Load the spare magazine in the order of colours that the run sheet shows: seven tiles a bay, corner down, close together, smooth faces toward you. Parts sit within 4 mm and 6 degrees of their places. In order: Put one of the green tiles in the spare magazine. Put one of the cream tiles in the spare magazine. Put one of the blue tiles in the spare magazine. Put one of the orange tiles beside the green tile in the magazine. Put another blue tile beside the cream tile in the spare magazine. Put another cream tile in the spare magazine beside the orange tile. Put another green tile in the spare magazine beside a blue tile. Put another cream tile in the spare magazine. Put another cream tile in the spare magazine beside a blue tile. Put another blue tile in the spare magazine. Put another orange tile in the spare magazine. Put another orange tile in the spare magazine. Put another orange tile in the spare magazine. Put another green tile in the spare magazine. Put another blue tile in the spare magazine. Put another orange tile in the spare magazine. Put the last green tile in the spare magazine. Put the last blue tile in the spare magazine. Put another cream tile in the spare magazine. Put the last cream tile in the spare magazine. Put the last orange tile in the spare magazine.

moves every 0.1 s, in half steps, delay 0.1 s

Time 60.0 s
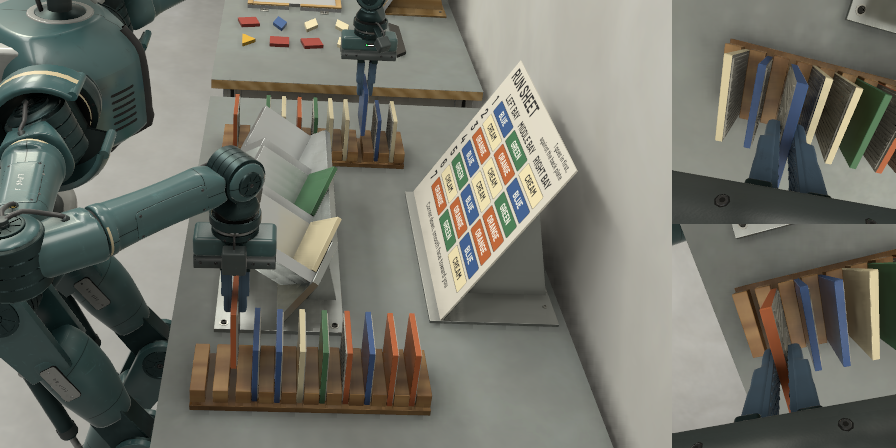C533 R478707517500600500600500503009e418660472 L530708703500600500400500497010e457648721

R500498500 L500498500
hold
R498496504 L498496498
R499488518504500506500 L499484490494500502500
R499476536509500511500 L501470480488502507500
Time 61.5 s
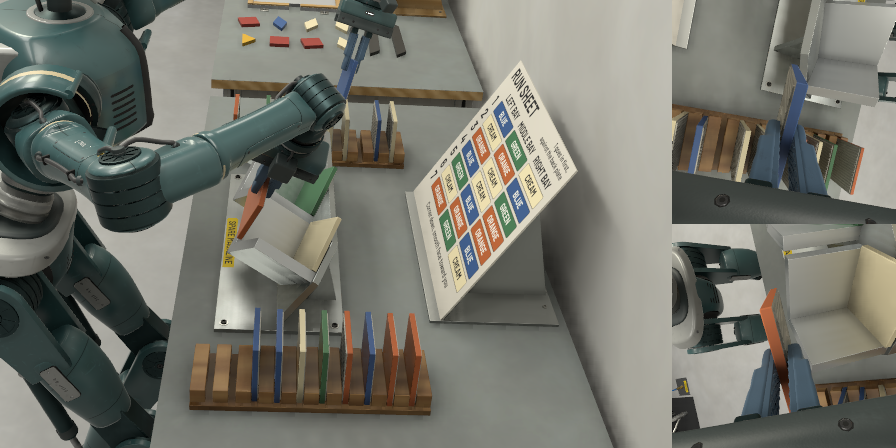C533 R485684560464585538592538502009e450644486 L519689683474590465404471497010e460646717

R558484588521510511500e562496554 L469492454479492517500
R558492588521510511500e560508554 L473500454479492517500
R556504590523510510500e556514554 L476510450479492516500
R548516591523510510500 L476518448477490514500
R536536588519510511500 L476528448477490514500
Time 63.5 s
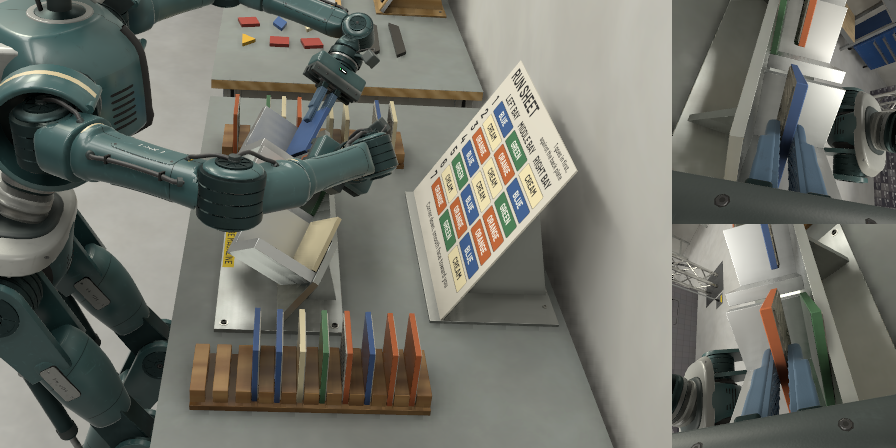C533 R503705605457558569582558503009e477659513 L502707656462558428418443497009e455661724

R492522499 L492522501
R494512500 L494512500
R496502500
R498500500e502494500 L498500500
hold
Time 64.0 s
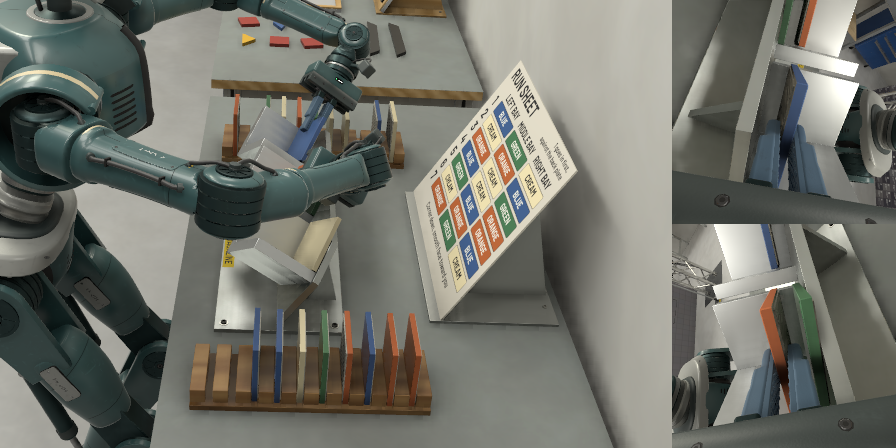C533 R502709605457558570582557503009e477661512 L501711656462558428418443497009e454663724

hold
R500500500500500500514 L500500500500500500515
R500500500500500500509 L500500498500500500509
hold
hold
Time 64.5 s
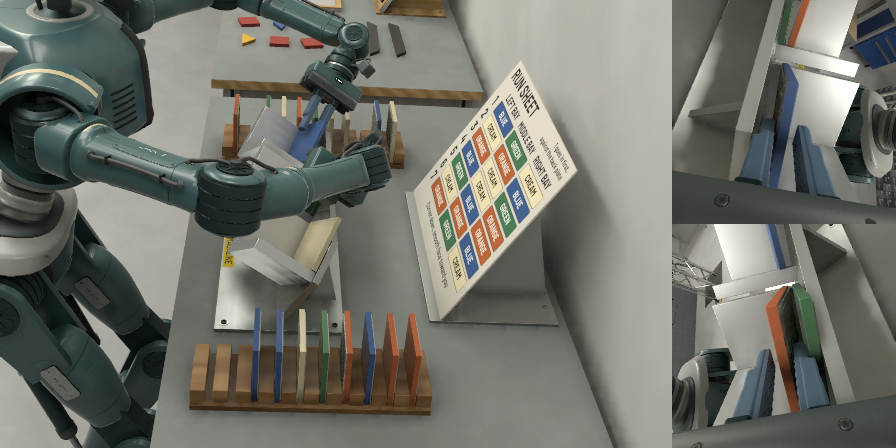C533 R502709605457558570582557503018e477661512 L501711656462558428418443497019e454663724

R500498498 L500498502
R509488485 L507488516
R518474467 L514476531
R522460442498498498500 L516464553504502496500
R519454425494496494500 L513464567509506491500
R500462410487492487500 L498480564517510487500
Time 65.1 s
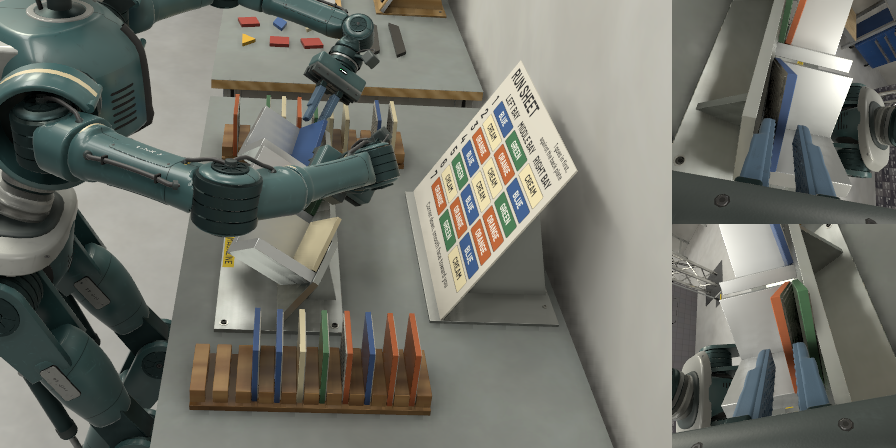C533 R505703596457559569582557503018e474658508 L504705664462560430417444497018e453660725

R479476403481488481500e458456449 L484500551523514482500
R469490398477486480500 L475512544525514480500e469480520
R471500398474486478500 L477516544525512480500
R477508397472486478500 L479518544527510480500
R481516399472488478500 L479518542527510480500
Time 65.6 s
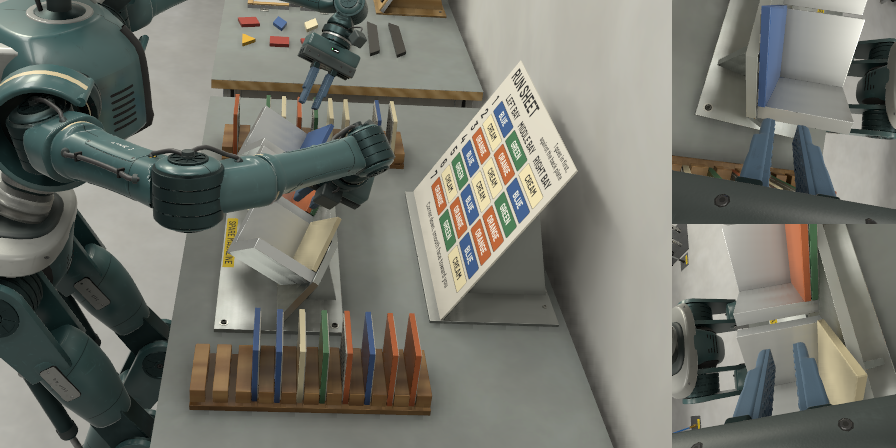C533 R501698573462575554590543502018e464650496 L500706676466577446409458497018e447657729

R481520399472490478500 L479516542527510480500
R481522401474490478500 L479518542527508480500
R479524403472490478500 L481516541529508480500
R477528405472492478500 L481516541529506480500
R474530410472494476500e433506463 L483514541529506480500
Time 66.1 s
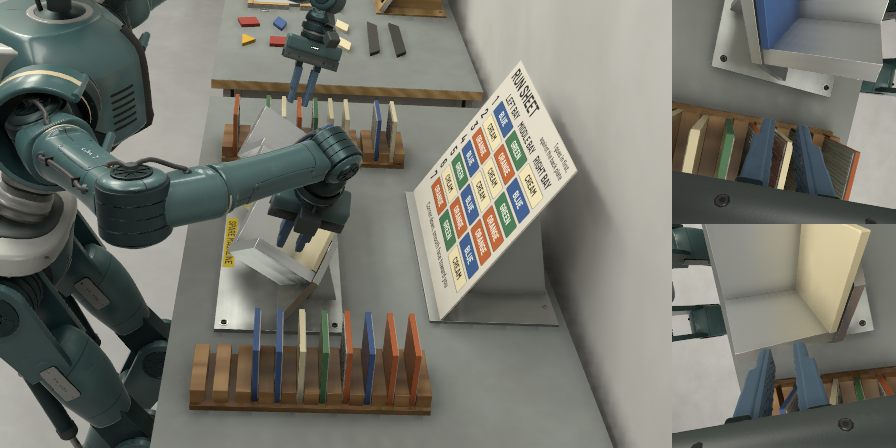C533 R495704547476592531597525503018e450649485 L494710687479593469403476497018e437655734

R472534412472496476500 L481516541529504480500
R472532418474496478500 L481514539527502482500
R475530426477498482500 L483512537525502484500
R480524439479498485500 L488510531519502487500
R487518457485500489500 L492508523513500489500
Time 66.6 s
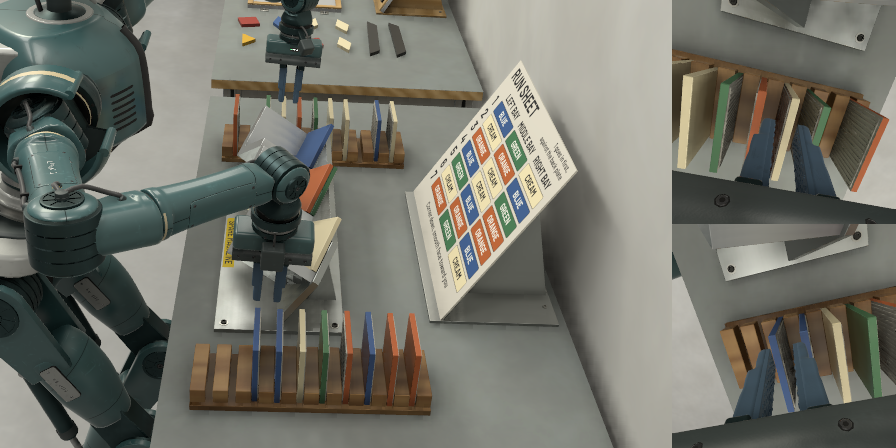C533 R488712525495600507600505503018e432654476 L490714698495600493400495497018e427657738

R492510476492500495500 L495504512508500495500
hold
hold
R500500500500500500500 L502500500500500500500
R500500500
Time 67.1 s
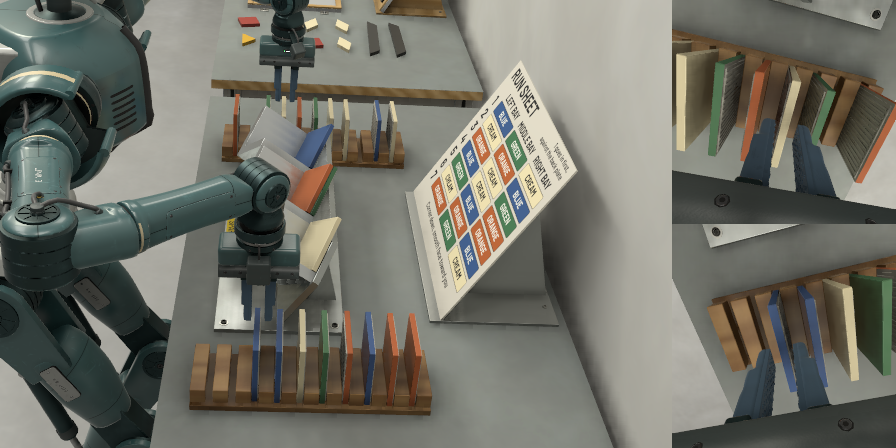C533 R486714519500600500600500503018e426657474 L489715701500600500400500497018e424658739

L500502500
R502508494 L498508506
R501518486 L499518512
R499536488 L499534510
R500546496 L500546504
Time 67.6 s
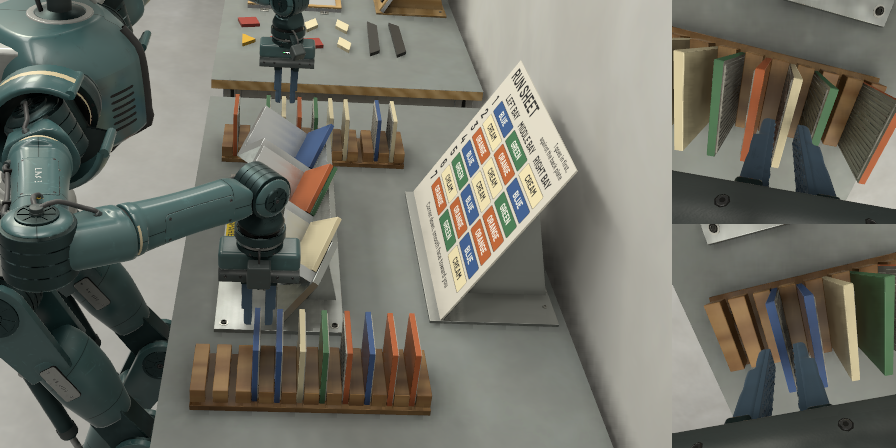C533 R486716517500600500600500503018e426658474 L489717702500600500400500497018e423658739

R500542500 L500542502
R500528502 L500528500
R500514500 L500514500
hold
L500500500
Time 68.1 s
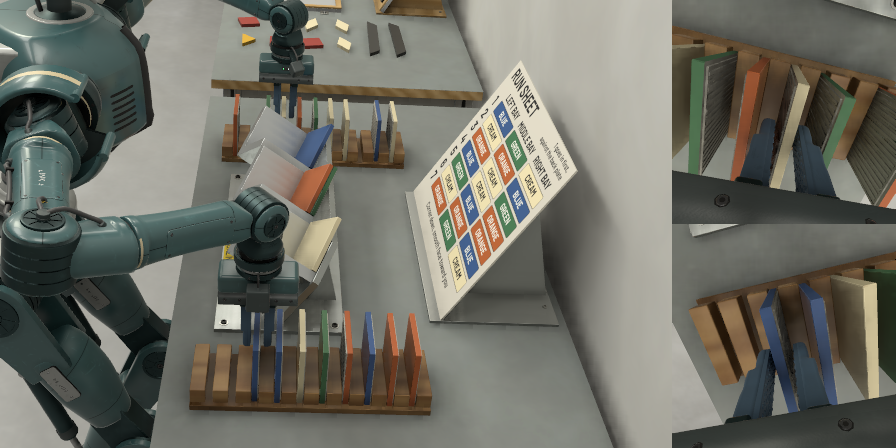C533 R486725517500600500600500503018e426659474 L488725702500600500400500497018e424660739

Le500490498
hold
hold
hold
R500500500500500500482 L500500500500500500482
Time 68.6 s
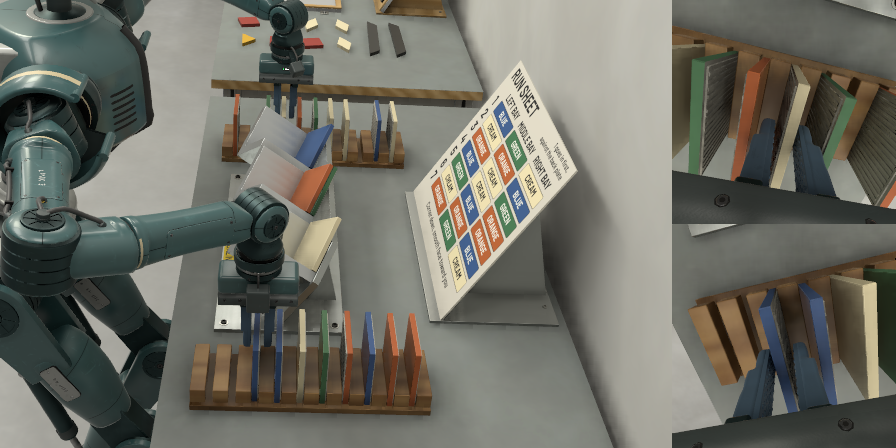C533 R486725517500600500600500503018e426659474 L488725702500600500400500497018e424658739

hold
hold
hold
R500498500
R500488500 L500488500
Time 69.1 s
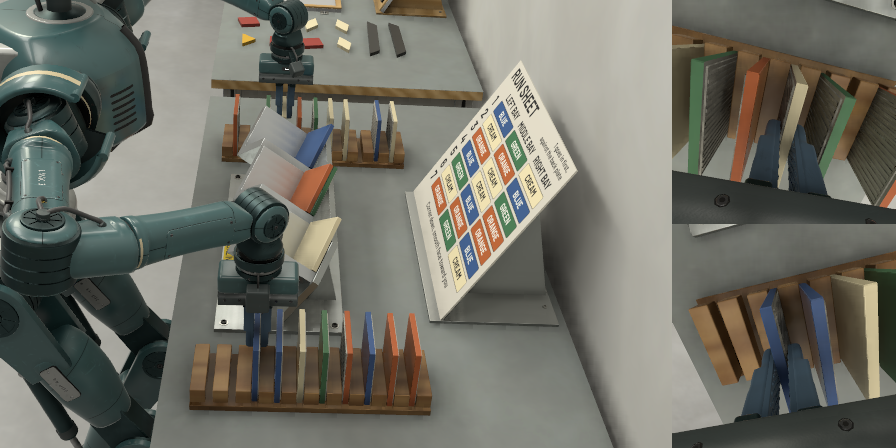C533 R486725517499600500600500503009e426659474 L488725702500600500400500497010e424658739

R500476500 L500476500
R500462500 L500464500
R502452500 L500452500
R502432500 L500430500
R500420500 L500418500
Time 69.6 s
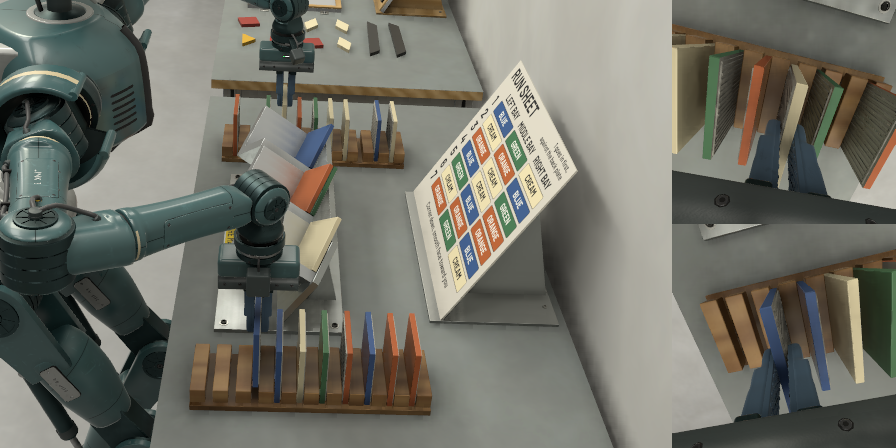C533 R486716517500600500600500503009e425658474 L488717702500600500400500497009e423658739

R498442500 L500444500
L500480500
L500498500
hold
R500498502 L500496496
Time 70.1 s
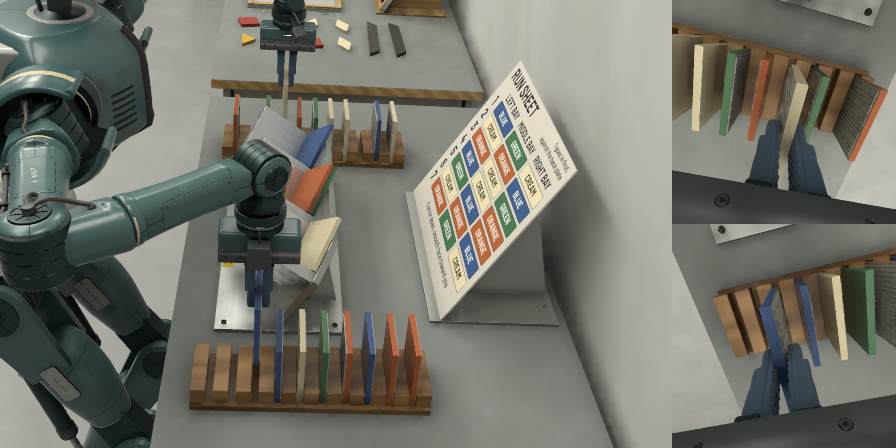C533 R486707517500600500600500503009e425657474 L489707702500600500400500497009e423656739

R505488508504500504500 L505484484494500502500
R511476515509502509500 L514468469488498507500
R518462525515504515500e535474512 L525450450481496511500
R524454532521504517500e539464515 L533438432475496516500
R531450538523504518500e548464521 L538438417473498516500
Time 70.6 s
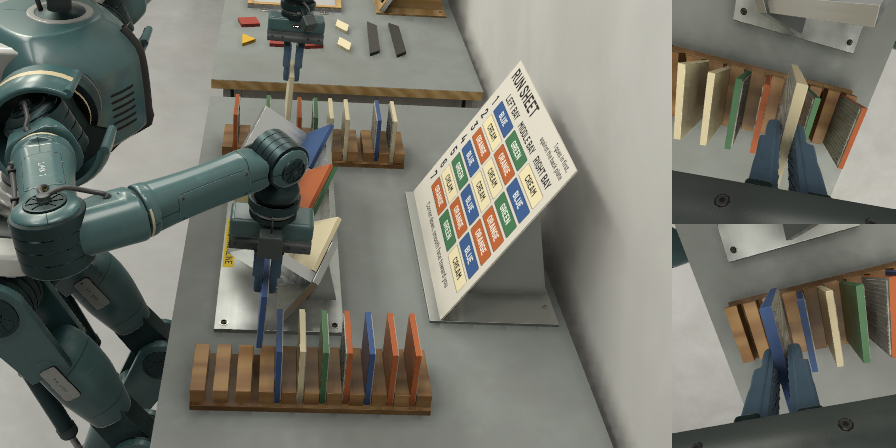C533 R489701521492599509600508502009e430654475 L492700694494599490400493495009e429653737

R537452542525504518500e550472523 L540446409473498516500
R539460545525504518500 L535462405473496516500
R542464549525504516500 L531470398473496516500
R540472555525504516500 L525480394473494516500e559494460
R538478561525506516500 L523486392473494516500e553496460
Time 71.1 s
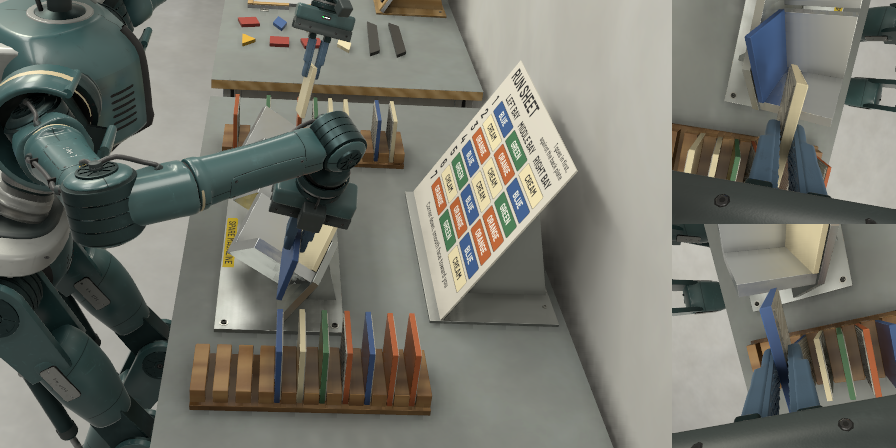C533 R500689534475591534597525502009e446646483 L502688666478591464403475496009e450647726

R535482564525508516500 L519492392473492516500e549500460
R533484564523508516500 L517494393473492518500
R527492564523508516500 L515500393473492518500
R520502563523508518500 L514504391473490518500
R508520558521510521500 L507516393475490518500
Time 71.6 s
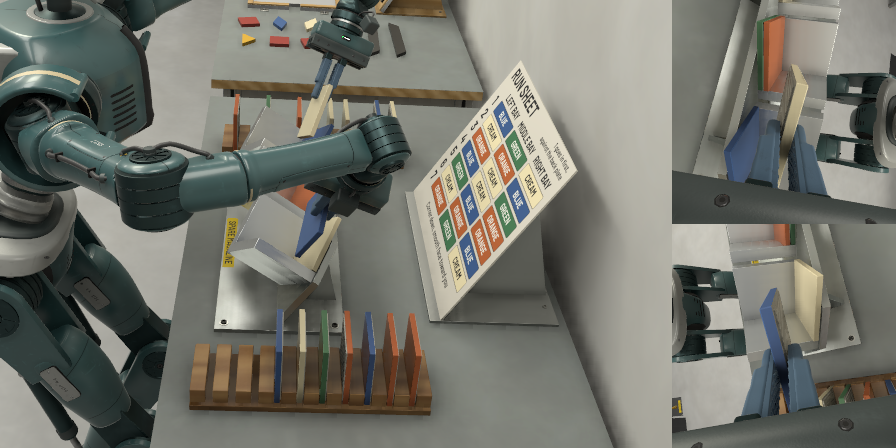C533 R507686550466578552592538503009e457646490 L506687641469577444408460497009e461649717

R498534554519510521500 L497528400479490517500
R489546547517510521500 L486542415483490517500e522534476
R487550539515508519500 L477550431485492517500e517536483
R486544529513508515500 L476546450489494515500e509530489
R490532523509506511500 L482536465493496511500e506526494
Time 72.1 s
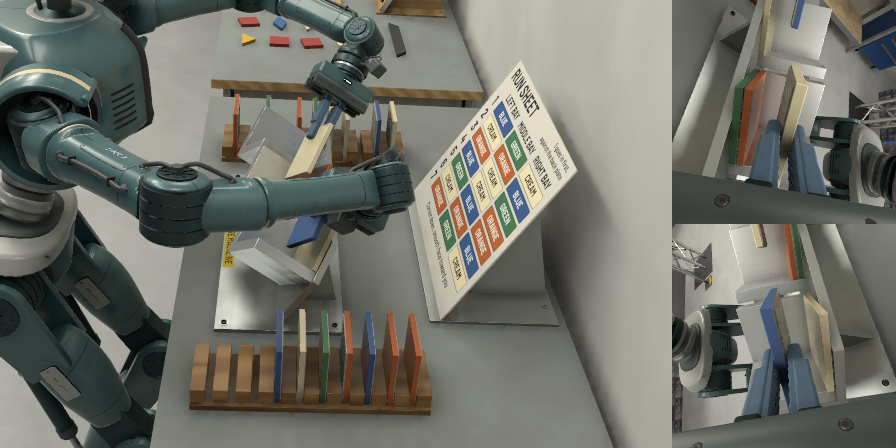C533 R506697562458562567584554503009e462653494 L503697618462561430416445498009e469658709

R493518511505504508500 L491520483
hold
hold
L498500502
hold
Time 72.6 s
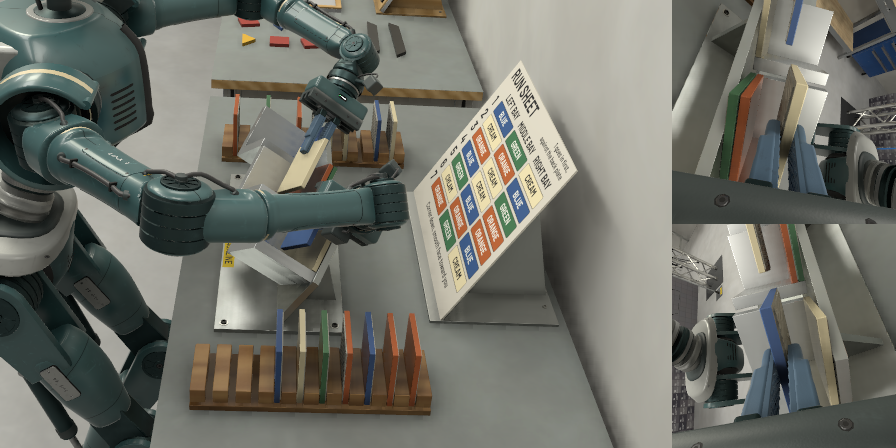C533 R505700564457558569582557502009e462656494 L501700615462558428418443497009e470661707

R500500500 L498502500
R496514500 L496514500
R494528500 L494528500
R492536499 L492534503
R492532499 L492530503
